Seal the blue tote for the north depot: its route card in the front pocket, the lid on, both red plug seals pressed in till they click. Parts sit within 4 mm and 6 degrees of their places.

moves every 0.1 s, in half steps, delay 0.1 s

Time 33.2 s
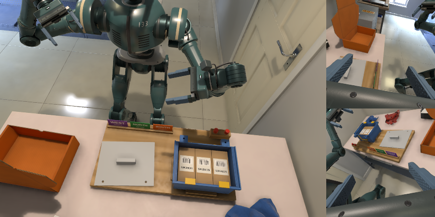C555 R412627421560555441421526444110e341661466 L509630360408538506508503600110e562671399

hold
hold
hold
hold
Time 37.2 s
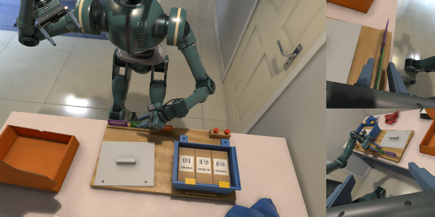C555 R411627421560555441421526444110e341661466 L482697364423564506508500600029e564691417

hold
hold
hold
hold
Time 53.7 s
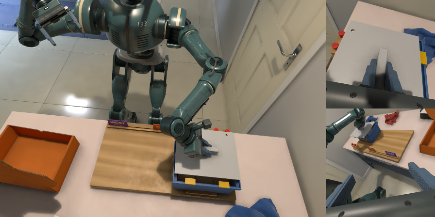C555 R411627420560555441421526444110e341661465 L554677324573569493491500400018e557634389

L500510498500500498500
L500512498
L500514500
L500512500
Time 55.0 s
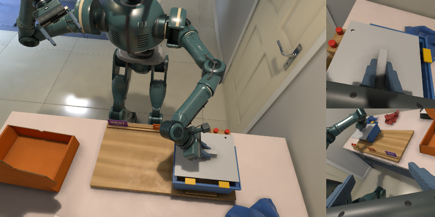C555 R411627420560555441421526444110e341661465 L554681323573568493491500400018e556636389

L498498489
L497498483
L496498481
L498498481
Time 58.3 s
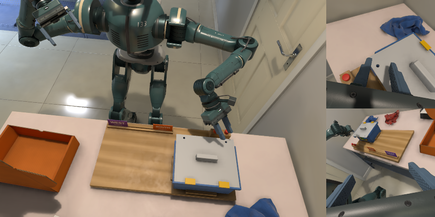C555 R411627420560555441421526444110e341661465 L573674339548566442423500437036e597635427

L527508534498536498500
L525516536500536498500
L521526535500534500500
L518540532498534500500
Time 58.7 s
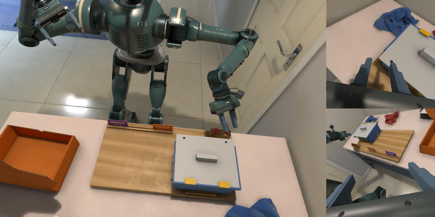C555 R411627421560555441421526444110e341661465 L579676347531565431408501460036e604640448

L514550530498534500500e501520574
L511548527500528500500
L508540520500522500500
L505528513500516500500
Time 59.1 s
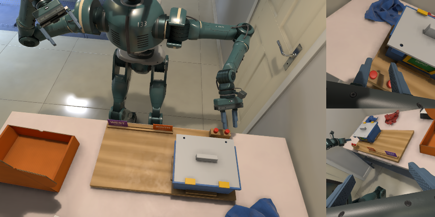C555 R411627421560555441421526444110e341661465 L582687355512564424401501485036e605643466

L503516507500508500500
L502508502500504500500
hold
hold
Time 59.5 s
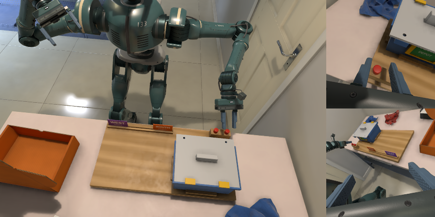C555 R411627421560555441421526444110e341661465 L583690356507564424400501492036e605643468

hold
L500502500
L500504500
L500512498
L501518496
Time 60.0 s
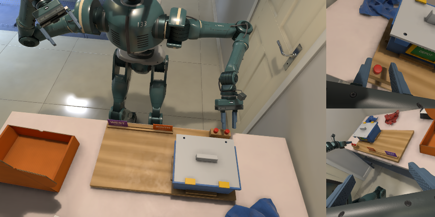C555 R411627421560555441421526444110e341661465 L583691356507564424400501492036e605643467

L501524496500498500500
L499526496
L501524496
L500520498
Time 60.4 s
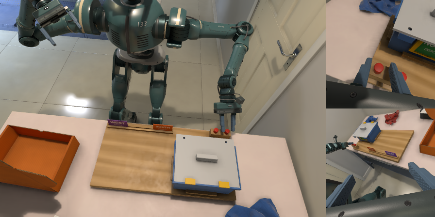C555 R411627421560555441421526444110e341661465 L583696355508564424400501491036e605643466

L500512498500500498500
L500508498
hold
hold
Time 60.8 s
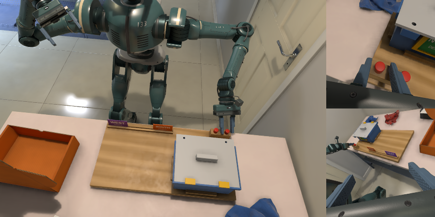C555 R411627421560555441421526444110e341661465 L583699355508564424400502491036e605643464

L500498500500500500464
hold
hold
hold
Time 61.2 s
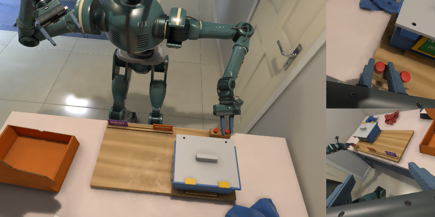C555 R411627421560555441421526444110e341661465 L583699355508564424400502491021e605643464

hold
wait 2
L500498500
L500492500
L498480500
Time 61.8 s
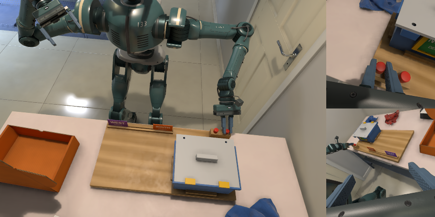C555 R411627421560555441421526444110e341661465 L583698355508564424400502491018e605643464

L498466500
L493448492
L489436485
L485430474
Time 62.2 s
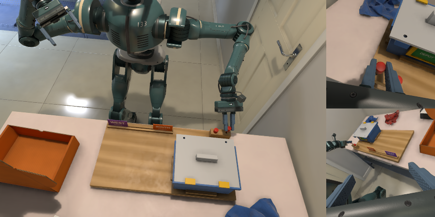C555 R411627421560555441421526444110e341661465 L582687353508564424400502491018e605642464

L481432463
L478448450
L476466442
L477480444
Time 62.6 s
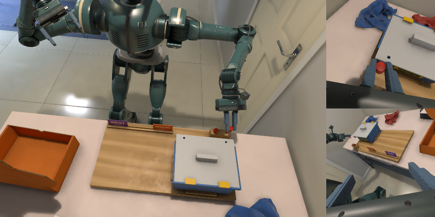C555 R411627421560555441421526444110e341661465 L578676344508565424400502491018e605641456

L481492455
L488498471
L495498485
L499498494
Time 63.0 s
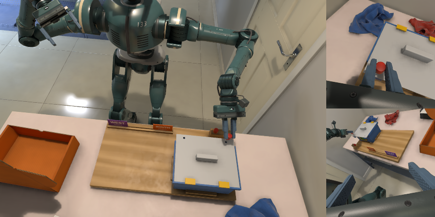C555 R411627420560555441421526444110e341661465 L575674335508564424400502491018e604639445

L498500498
hold
hold
L502502500
L502504500
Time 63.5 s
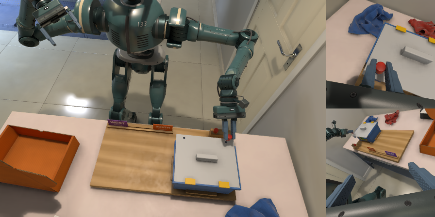C555 R411627421560555441421526444110e341661465 L574674335508564424400502491018e603639444

L500508500500500502500
L500512500
L502516498
L500520498
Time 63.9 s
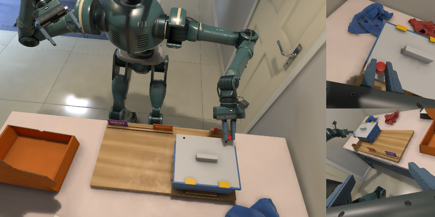C555 R411627421560555441421526444110e341661465 L575676335508564424400501491018e603639444

L500522500
L500522500
L500528500502500500500
L502534498506500501500
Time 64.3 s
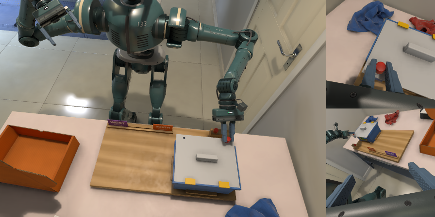C555 R411627421560555441421526444110e341661465 L574680335508564423400501491018e603639444

L502534498507500504500
L502544498509500504500
L500542498510500502500
L500548498512500502500
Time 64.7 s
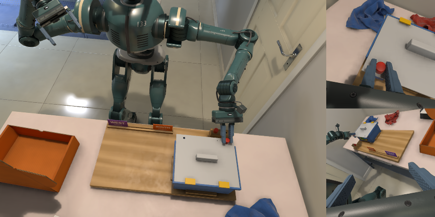C555 R411627421560554441421526444110e341661465 L574682335507565424400500491018e603639444

L502552498
hold
L502550498
L502546498
L500534498508500502500
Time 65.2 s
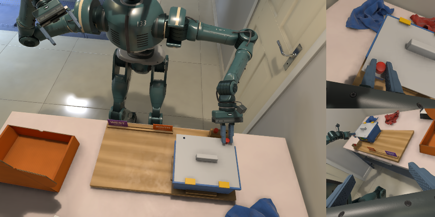C555 R411627421560554441421526444110e341661465 L574682335507565424400500491018e603639444

L500522500504500499500
L500510500502500498500
L500500500500500498500
L500496498498500498500
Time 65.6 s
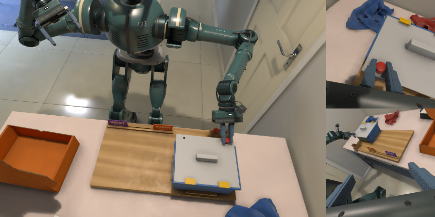C555 R411627421560555441421526444110e341661465 L574682335507565424400500491018e603640444

L500494498
hold
hold
L502494500498500500516
hold
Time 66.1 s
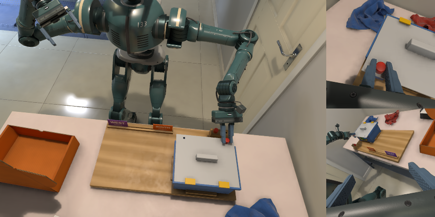C555 R411627420560555441421526444110e341661465 L574682335507565424400501491018e603640444

hold
L500502500
L500500502500500500503
L499498504
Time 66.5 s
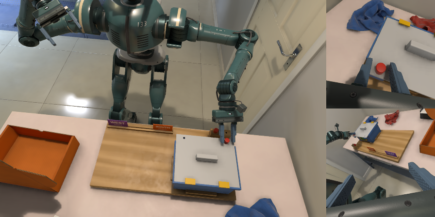C555 R411627421560555441421526444110e341661465 L575681335507564423400501491034e604639444

L498492510
L496486518500502500500
L495484525500508500500
L495488532500516500500
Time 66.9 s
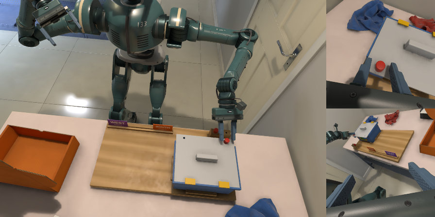C555 R411627420560555441421526444110e341661465 L574679337507564423400501492037e604639447

L493494535500522500500e503508544
L493500535502528500500e503512546
L493508535502530500500e501510543
L493514535500528500500e501508543
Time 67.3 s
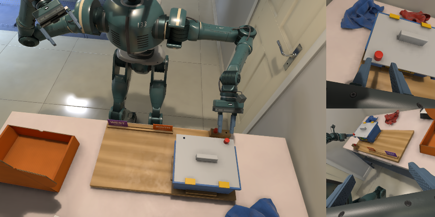C555 R411627421560555441421526444110e340661466 L573678345495564424400501508037e605641456

L490524537500522500500
L493538535500514500500
L495544532500508500500
L497544526
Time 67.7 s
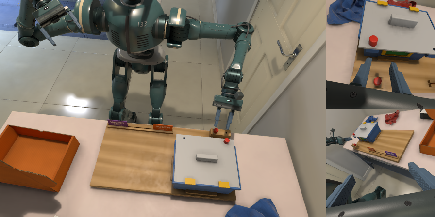C555 R411627421560555441421526444110e341661465 L571683352482564425403501524037e605642465

L496534518
L498520510
L501510506
hold
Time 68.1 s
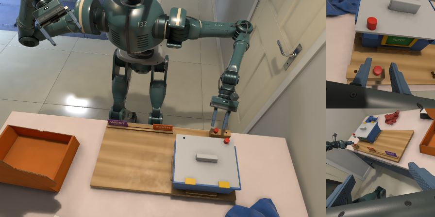C555 R411627421560555441421526444110e341661465 L571691357481564426403501526037e605642468

L500502500
hold
hold
L500502498
L500506498
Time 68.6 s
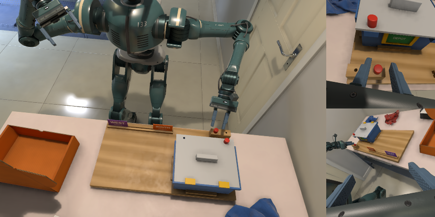C555 R411627421560555441421526444110e341661465 L571691357481564426403501526037e605642468

L498516498
L499526496
L499528494
L499528496
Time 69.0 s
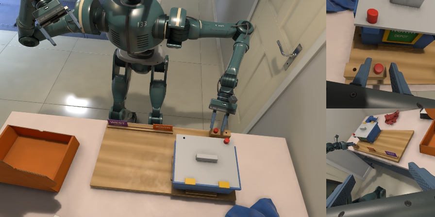C555 R411627421560555441421526444110e341661465 L570696356481564426403501526037e605642466

L498520498
L500510498
L500504498
L500502500
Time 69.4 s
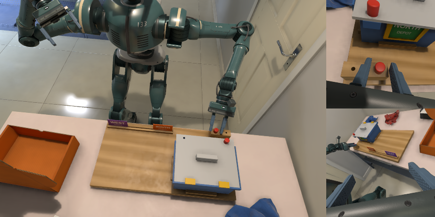C555 R411627421560555441421526444110e341661465 L570699356481564426403501526037e605642464

hold
L500500500500500500463
hold
hold
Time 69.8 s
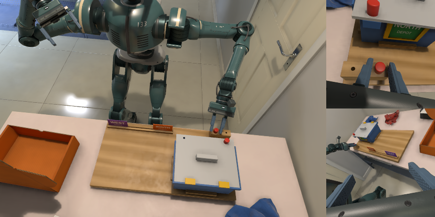C555 R411627421560555441421526444110e341661465 L570699356481564426403501526027e605642464

hold
hold
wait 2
L500496500
L500490500
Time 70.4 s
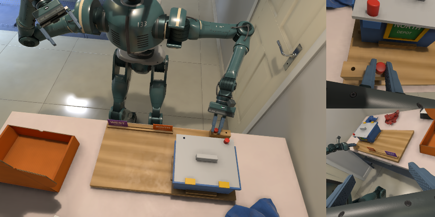C555 R411627421560555441421526444110e341661465 L570699356481564426403501526018e605642464

L500480500
L498468498
L495452493e499506504
L488438487e499508494
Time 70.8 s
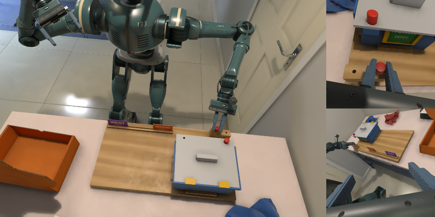C555 R411627421560555441421526444110e341661465 L570693355481564426403501525018e605642465

L479432481
L469430473
L449442469
L431458469
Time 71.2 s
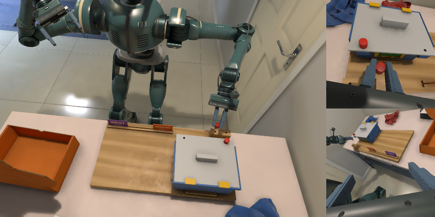C555 R411627421560555441421526444110e341661465 L562677349481564426403501526018e605641458

L417472468
L411484469
L412496471
L418500472
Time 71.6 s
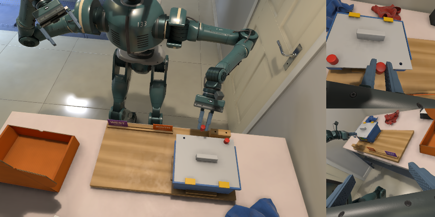C555 R411627421560555441421526444110e341661465 L543673342481564426403501525018e603638441

L431504477
L448506483
L469504491
L484504497
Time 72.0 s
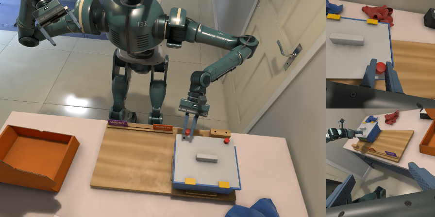C555 R411627420560555441421526444110e341661465 L532674339481564426403501526018e599637430

L494502499e497494495
Le500492500
hold
hold
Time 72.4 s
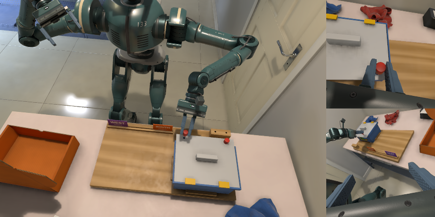C555 R411627421560555441421526444110e341661465 L531674338481564426403501526018e598636428

L500502500
L500504500
L500508498
L500512498
L500518500
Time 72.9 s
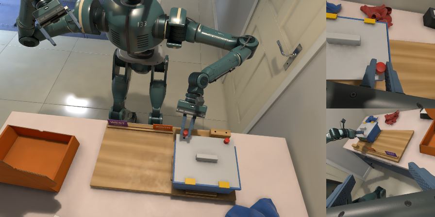C555 R411627421560555441421526444110e341661465 L531675338481564426403501526018e598636428

L500520500
L500522500
L500522500
L502528500504500499500
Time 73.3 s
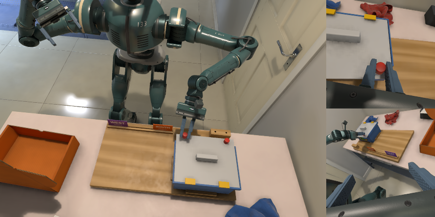C555 R411627421560555441421526444110e341661465 L531679338481564425403501526018e598637428

L500536498506500499500
L500534498508500500500
L500544498510500500500
L500548498510500500500
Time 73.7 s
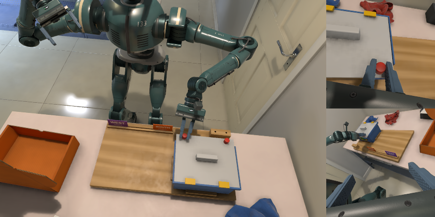C555 R411627421560554441421526444110e341661465 L531682338481565426403501526018e598638427

L502548498512500501500
L502552498
hold
L500550498
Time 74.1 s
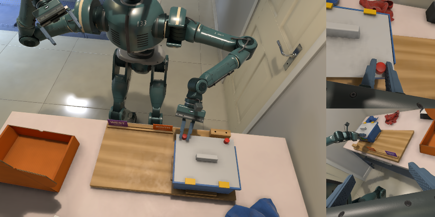C555 R411627422560554441421526444110e341661465 L531683338480565427404500526018e598638427

L500544498510498500500
L500534498508498500500
L500522498504500499500
L500510498500500500500
L500500498498500500500
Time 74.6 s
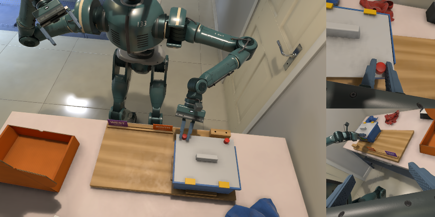C555 R411627421560555441421526444110e341661465 L531683338480565426403500526018e598638428

L500496498
L500494498
hold
hold
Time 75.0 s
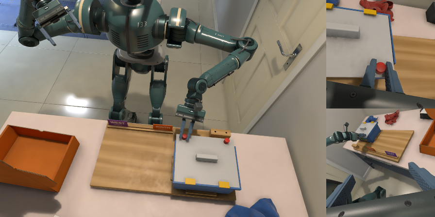C555 R411627420560555441421526444110e341661465 L531683338480565426404501526018e598638428

L500494498498500500516
hold
hold
hold
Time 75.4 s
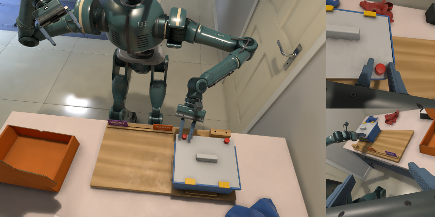C555 R411627421560555441421526444110e341661465 L531682338480564426404501526034e598638428

hold
hold
L502500502500500500540
L501496504500500500540
L502486511500500500540
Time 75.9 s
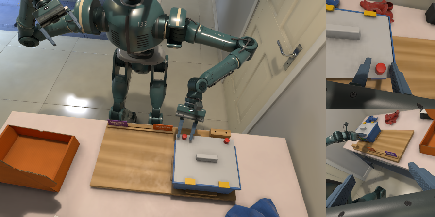C555 R411627421560555441421526444110e341661465 L531682338481564426404501526043e598638428

L504474517500500500540
L506458520500500500540
L504442519500500500540
L504430519500500500535
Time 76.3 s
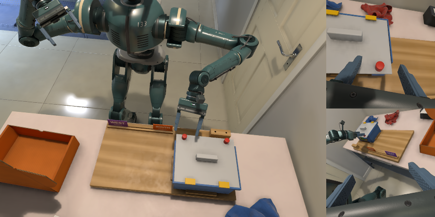C555 R411627421560555441421526444110e341661465 L532674342481564426403501526079e599637431

L504424517
L503428513
L500440508
L501456506
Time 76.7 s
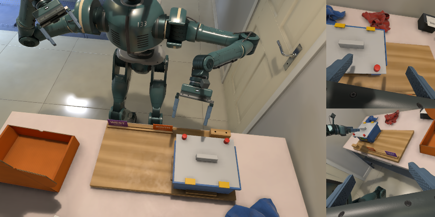C555 R411627421560555441421526444110e341661465 L533658345481564426403501526110e600635434

L502474502e498490500
L502488500e500490502
hold
L500500500
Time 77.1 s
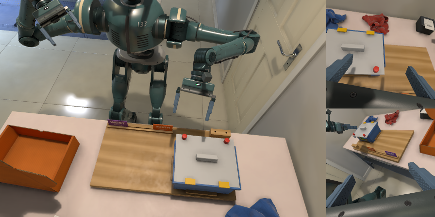C555 R411627421560555441421526444110e341661465 L533653346481564426403501526110e600633434

hold
hold
hold
hold
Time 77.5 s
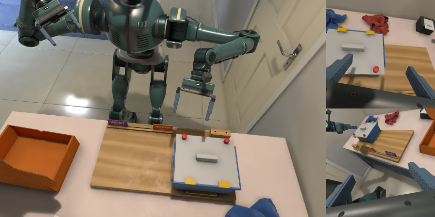C555 R411627421560555441421526444110e341661465 L533653346481564426403501526110e600633434

hold
hold
hold
hold
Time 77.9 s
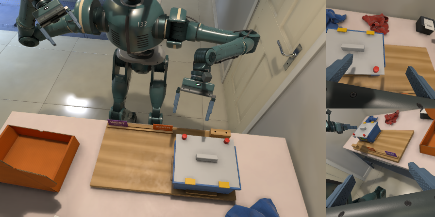C555 R411627421560555441421526444110e341661465 L533653346481564426403501526110e600633434

done
